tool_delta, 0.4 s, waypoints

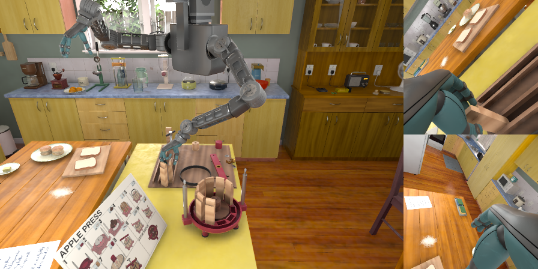R -584 167 1225, 0 100 0, -67 0 -74, 96, tips 15 -12 123, 21 106 124, 4 106 125, -13 107 122. L -168 706 1117, 0 98 -21, 100 0 -2, 31, tips 15 -24 125, 23 -70 126, 6 -70 126, -10 -40 66. Base. Camera 1692, 0 44 90, 100 0 0

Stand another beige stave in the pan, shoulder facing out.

R500500500 L499501506500500500501t500500500i500500500m500500500r500500500 B500500500
